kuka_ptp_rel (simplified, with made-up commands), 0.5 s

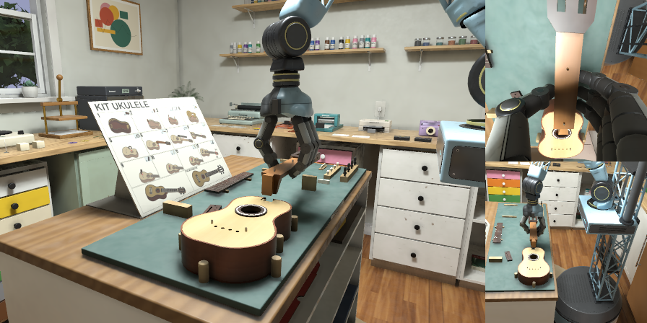R joints 18 27 47 131 -30 37 -129, 469 182 128, -4 1 -100, -100 -1 4, 33, tips 0 -29 175, 30 26 178, 0 27 178, -30 27 178. Torso joints 541. Base. Camera 198 908 307, 46 -86 -22, -88 -47 1

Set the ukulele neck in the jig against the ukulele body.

PTP_REL {A1 0.06, A2 0.11, A3 -0.16, A4 0.11, A5 -0.22, A6 -0.21, A7 0.01}
GRIP(18.3)
